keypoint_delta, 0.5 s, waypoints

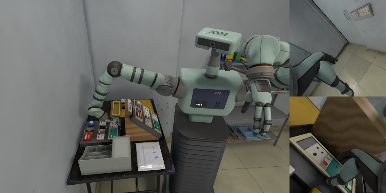R -205 731 897, 1 100 2, 99 -1 10, 54, tips 13 6 105, 18 72 105, 3 73 105. L 301 280 389, 0 100 0, 12 0 99, 81, tips 13 10 103, 18 -89 104, 3 -90 105. Base. Camera 783, 0 47 88, 100 -1 0

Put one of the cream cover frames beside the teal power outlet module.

R500505500514500501487500498t500501500i500500501m500500501 L500500500 B500500500
